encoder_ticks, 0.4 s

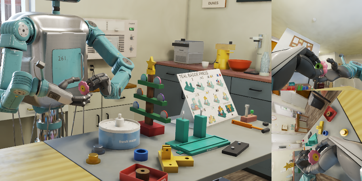R joints 11 16 30 109 84 -90 74, 446 -263 249, 14 97 18, 73 2 -69, 62, tips 16 8 125, 21 85 126, 4 84 125. L joints 60 2 -89 69 54 30 49, 447 -237 251, -14 -98 -14, -68 20 -71, 19, tips 15 -29 124, 22 -62 125, 4 -63 125. Torso joints 344. Base. Camera 1276 -1241 488, -51 84 -19, 85 53 3
2170,2226,2390,3283,3006,1023,2895,62,16,8,125,21,85,126,4,84,125,2732,2067,1040,2836,2665,2389,2600,19,15,-29,124,22,-62,125,4,-63,125,344,0,0,2048

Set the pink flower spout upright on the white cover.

2170,2226,2390,3284,3006,1023,2895,50,15,14,125,21,78,126,4,79,125,2732,2067,1040,2836,2665,2389,2600,4,16,-39,121,21,-56,123,4,-59,124,344,0,0,2048
